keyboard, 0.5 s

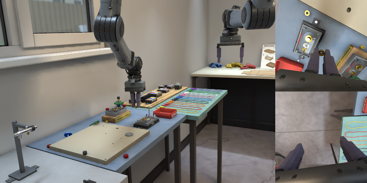R 453 140 1259, 0 100 0, -92 0 40, 94. L -27 337 1230, -1 100 0, -96 0 29, 15. Base. Camera 1239, -1 21 98, 100 6 0

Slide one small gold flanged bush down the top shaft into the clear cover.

L> d59 r7 w19 x15
